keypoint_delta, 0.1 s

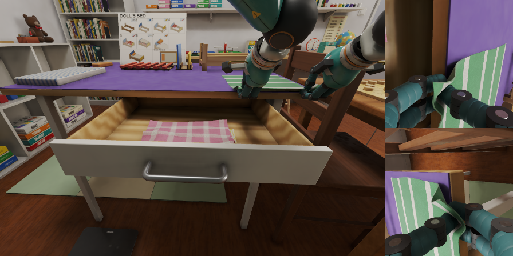R 337 121 464, 8 62 78, -6 78 -62, 0, tips 0 0 144, 12 7 148, -12 10 144. L 154 120 473, 4 62 79, 2 -79 62, 0, tips 0 -2 143, 12 -11 146, -12 -12 145. Base. Head 3 29. Camera 917, 0 48 88, 100 0 0

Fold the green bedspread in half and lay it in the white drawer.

R501492498497503498498502497t500523485i500474486m500488495 L501491498498505496498504495t500479486i500518492m500518492 B500500500 E500499
